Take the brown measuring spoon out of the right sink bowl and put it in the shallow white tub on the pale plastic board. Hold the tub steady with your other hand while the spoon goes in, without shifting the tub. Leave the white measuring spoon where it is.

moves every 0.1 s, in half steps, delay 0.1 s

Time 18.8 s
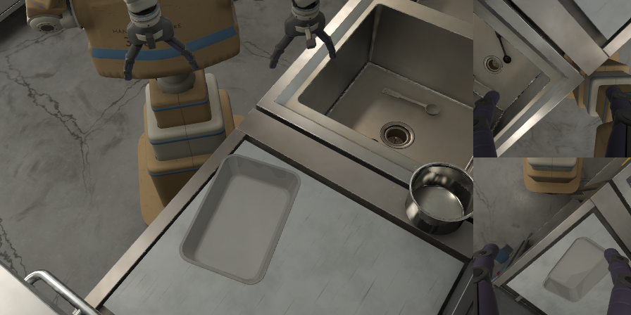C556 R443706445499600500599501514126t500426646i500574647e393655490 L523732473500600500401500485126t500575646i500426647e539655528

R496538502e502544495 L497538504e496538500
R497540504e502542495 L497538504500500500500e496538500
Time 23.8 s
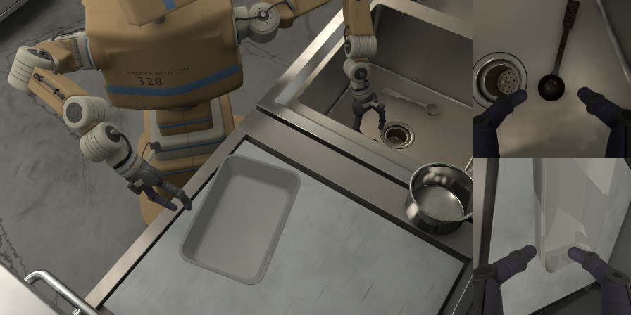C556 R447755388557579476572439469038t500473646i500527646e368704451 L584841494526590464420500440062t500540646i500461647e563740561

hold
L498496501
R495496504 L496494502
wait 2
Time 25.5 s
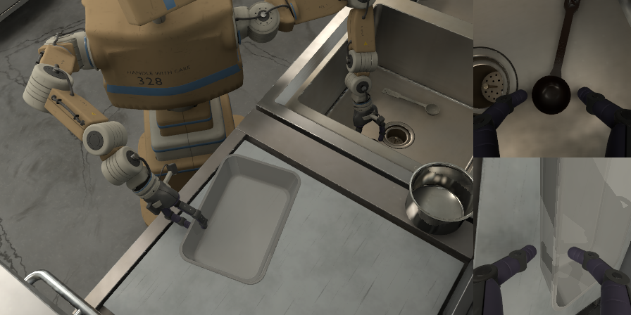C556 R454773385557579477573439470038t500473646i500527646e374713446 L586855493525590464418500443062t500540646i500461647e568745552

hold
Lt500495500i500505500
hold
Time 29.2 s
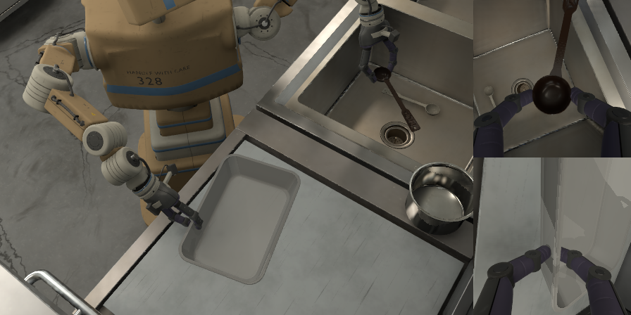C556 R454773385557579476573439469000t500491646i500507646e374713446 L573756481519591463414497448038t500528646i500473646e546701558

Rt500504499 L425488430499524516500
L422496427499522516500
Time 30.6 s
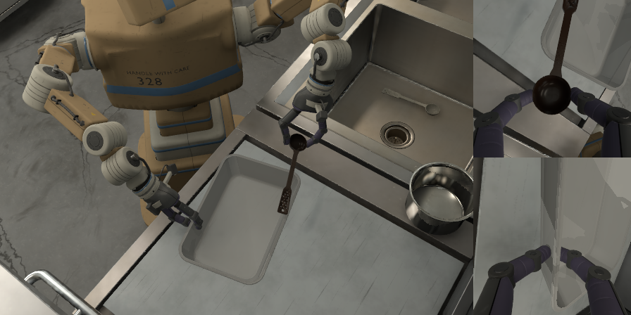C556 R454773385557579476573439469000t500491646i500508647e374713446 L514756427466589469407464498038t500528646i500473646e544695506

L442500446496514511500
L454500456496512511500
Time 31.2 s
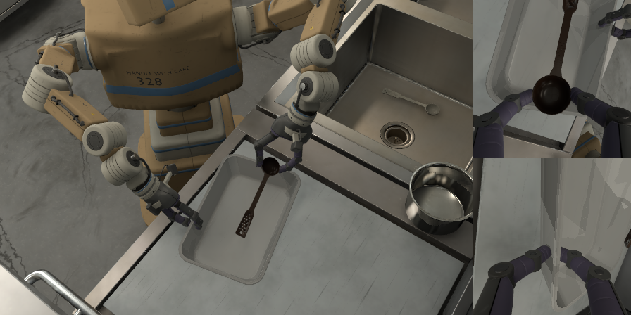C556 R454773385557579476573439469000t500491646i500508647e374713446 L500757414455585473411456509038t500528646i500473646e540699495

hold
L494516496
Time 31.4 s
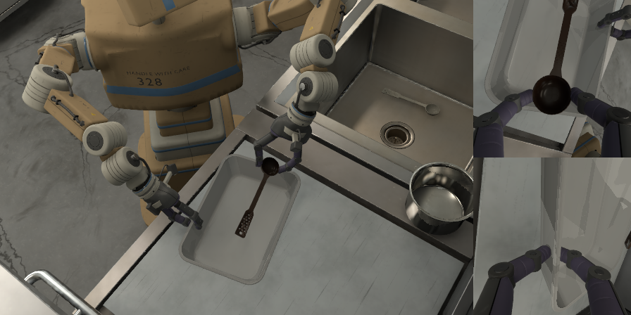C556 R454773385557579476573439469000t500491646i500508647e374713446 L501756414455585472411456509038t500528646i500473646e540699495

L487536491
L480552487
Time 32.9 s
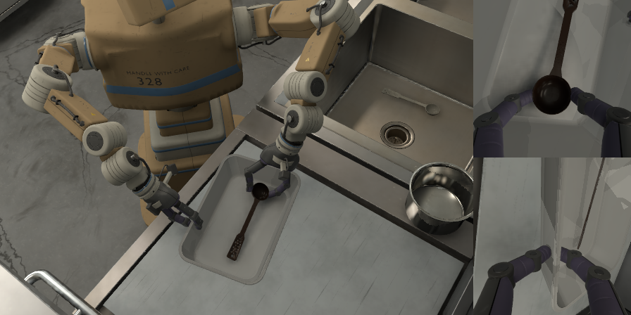C556 R454773385557579477573439469000t500491646i500508647e374713446 L494777409456585472411456509040t500528646i500471647e541708485

Lt500509500i500491500
Lt500508500
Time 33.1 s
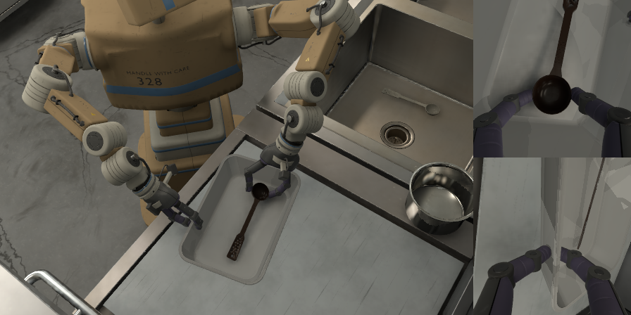C556 R454773385557579477573439469000t500491646i500508647e374713446 L494777409456585472411456509045t500531646i500469647e541708485

Lt500505500i500495500
Li500496500
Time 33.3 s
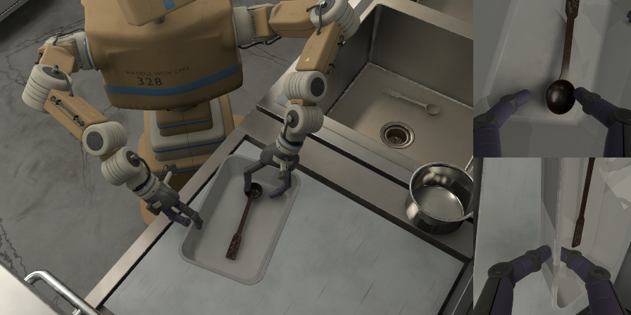C556 R454773385557579477573439470000t500491646i500508647e374713446 L494777409455585472411456509055t500537646i500466646e541708485

hold
Li500496500
hold
Li500495501
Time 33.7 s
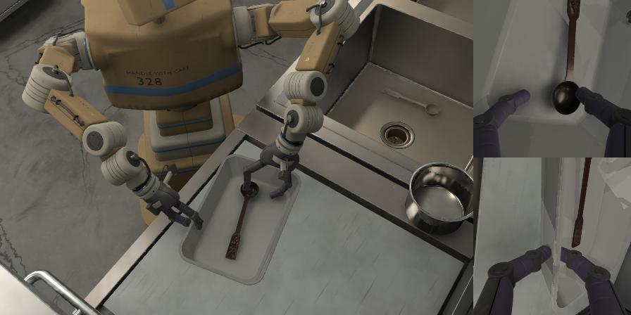C556 R454773385557579477573439470000t500491646i500508647e374713446 L494777409456585472411456509056t500538646i500465646e541708485

hold
Li500495501
hold
Rt500502499i500496498 L499490503i500494501
Rt500499500i500499500 L502474504
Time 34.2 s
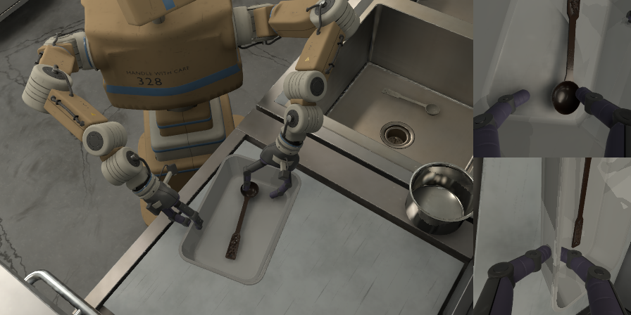C556 R454773385557579477573439469000t500491646i500508647e374713446 L494776409456585472411456509059t500538646i500463647e541708485

Rt500498500i500502500 L505454506i500497500e495492504
Rt500496500i500504500 L506438508i500502500e494490505
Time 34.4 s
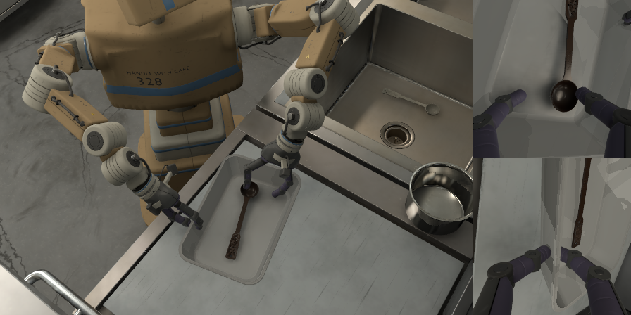C556 R454773385557579477573439470002t500490646i500509647e374713446 L495772409456585472411456509062t500538646i500459647e541706487

Rt500489500i500512499 L507432510i500503500e492486506
Rt500483500i500520499 L509428513i500503500e491482509
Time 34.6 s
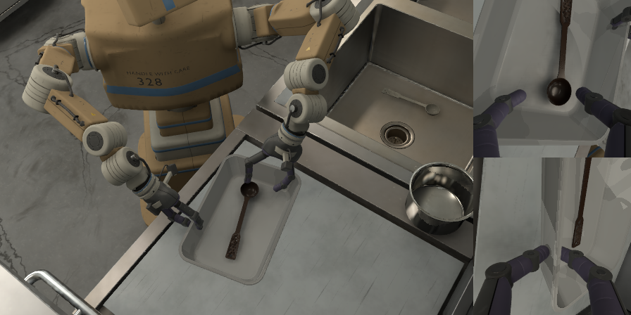C556 R454773385557579477573439469011t500485646i500513647e374713446 L496765410456585472411456509060t500538646i500461647e541705488

Ri500516500 L509430522e493480512
L511438530
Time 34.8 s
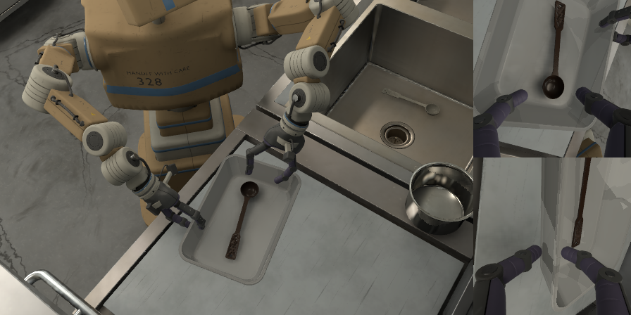C556 R454773385557579477573439469034t500474646i500525647e374713446 L497758412455585472411456509059t500538646i500462647e541702490

Ri500503500 L511442541
L510448548
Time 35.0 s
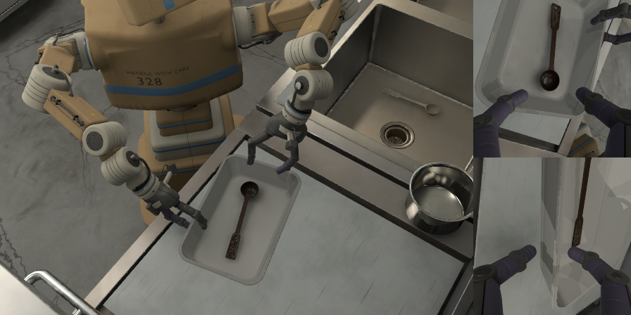C556 R454773385557579477573439470039t500472646i500528647e374713446 L499752416455585472411456509059t500538646i500462647e541700494

R494488505 L510450553
R486470507 L510452553
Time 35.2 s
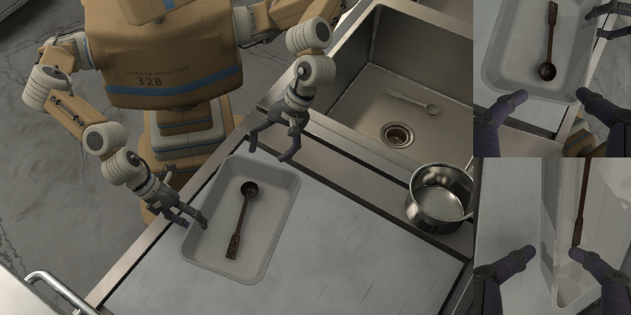C556 R454772385557579477573439470040t500472646i500528647e374712446 L500747421455585472411456509059t500538646i500462647e543698499

R478448511 L509456551
R470432512 L509464545
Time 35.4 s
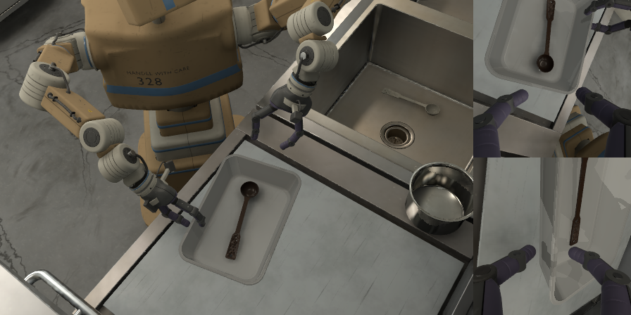C556 R452768386557579476573438470040t500472646i500528647e372710447 L501742427455585472411456509059t500538646i500462647e544696504

R467426514 L507468537
R465424515 L505476529
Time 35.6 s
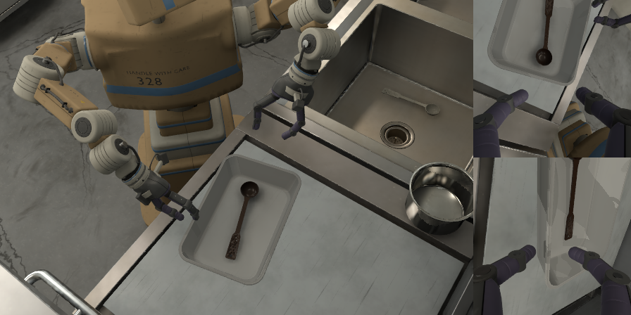C556 R448760387557579476573438470040t500472646i500528647e369706450 L503739431455585472411456509059t500538646i500462647e544695507

R469430515 L502484517
R477442511 L498492510
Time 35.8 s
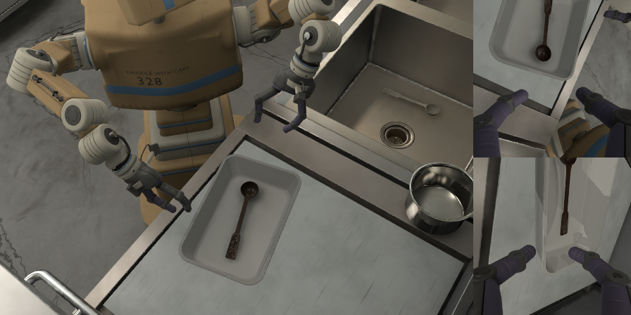C556 R445752388557579476573438470040t500472646i500528647e367702452 L503737433455585472411456509059t500538646i500462647e544694509

R484464508 L497496504
R491484504
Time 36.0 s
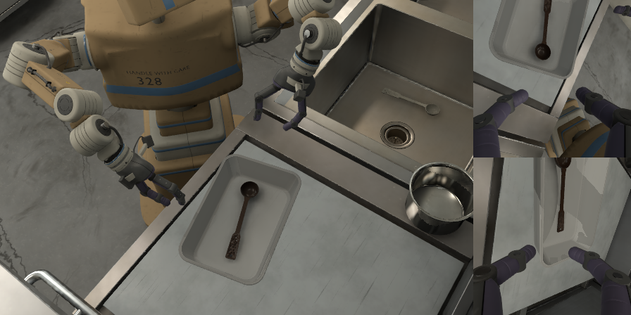C556 R444748389557579476573438470040t500472646i500528647e366701453 L503737433455585472411456509059t500538646i500462647e544694509

hold
hold
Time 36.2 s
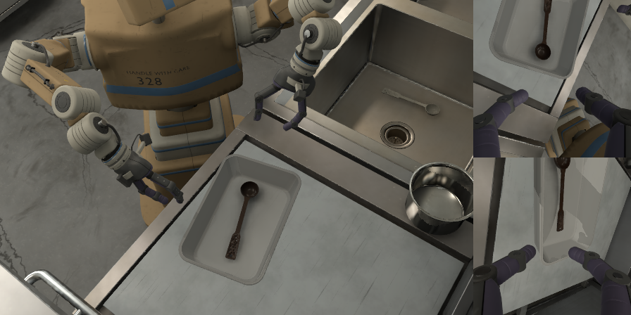C556 R443748389557579476573439469040t500472646i500528647e366700453 L503737433455585472411456509059t500538646i500462647e544694509

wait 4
L497498504
hold
hold
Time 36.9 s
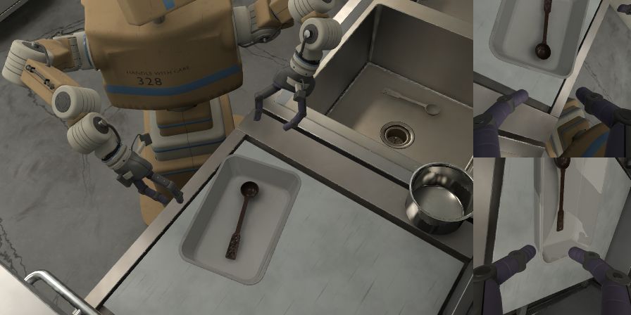C556 R443748389557579476573439469040t500472646i500528647e366700453 L503737433455585472411456509059t500538646i500462647e544694509

hold
hold
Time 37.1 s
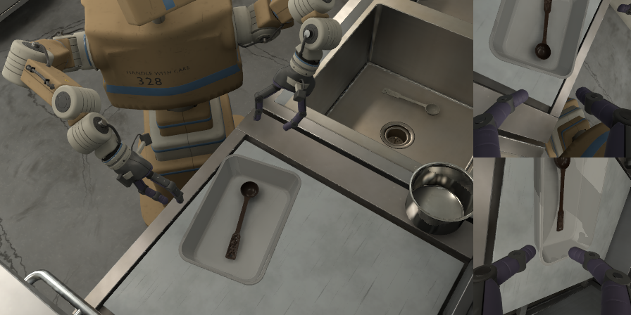C556 R443748389557579476573439469040t500472646i500528647e366700454 L503737433455585472411456509059t500538646i500462647e544694509

hold
hold
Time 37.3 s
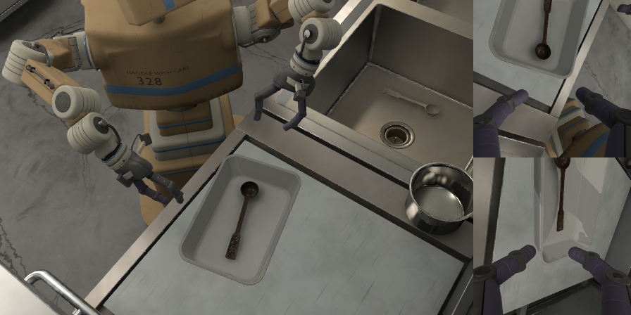C556 R443748389557579476573439469040t500472646i500528647e366700453 L503737433455585472411456509059t500538646i500462647e544694509

hold
hold
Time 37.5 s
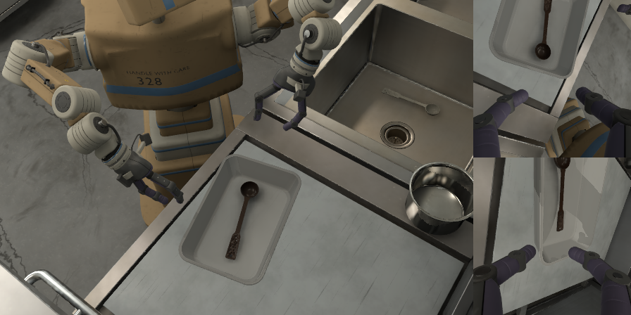C556 R443748389557579476573439469040t500472646i500528647e366700453 L503737433455585472411456509059t500538646i500462647e544694509

hold
hold
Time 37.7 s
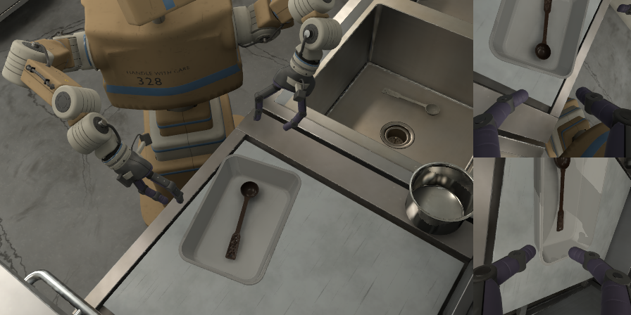C556 R443748389557579476573439469040t500472646i500528647e366700453 L503737433455585472411456509059t500538646i500462647e544694509

done
